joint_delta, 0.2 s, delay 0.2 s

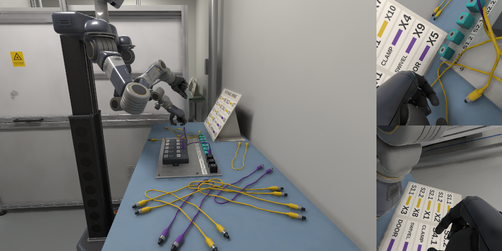R joints 44 52 -90 123 29 -57 -16, 440 5 260, 64 3 -77, 13 98 15, 12, tips 15 28 125, 15 66 125, 6 44 74, -10 40 66, -21 39 59. L joints 17 -10 -45 108 -27 -66 9, 398 85 64, 6 24 -97, -97 26 0, 10, tips 17 -29 106, 18 -65 107, 6 -43 74, -10 -40 66, -21 -39 59. Torso joints 726. Base. Camera 395 -1159 405, 5 96 -26, 100 -5 -1

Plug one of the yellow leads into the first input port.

Rt500500500i499499500m500499500r500500499l501500500 L524546523517703481431499t500499500i500500500m500500500r500500501l500500501 B500500500
